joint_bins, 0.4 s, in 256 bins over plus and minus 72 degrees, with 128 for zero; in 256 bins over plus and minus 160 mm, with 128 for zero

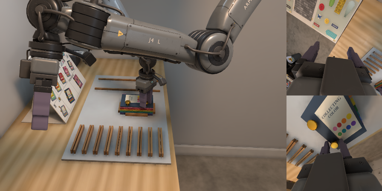R joints 53 27 -130 102 -37 -42 -145, 177 -150 890, -1 0 -100, -85 -53 1, 35. L joints 33 9 -11 80 -28 -99 24, 635 266 1180, 25 28 -93, -12 -94 -31, 94. Torso joints 787. Base. Camera 657 779 1496, -39 -78 -48, -90 43 4

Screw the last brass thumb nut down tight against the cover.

128 128 128 128 128 128 128 44 128 128 128 128 128 128 128 255 128 128 128 128
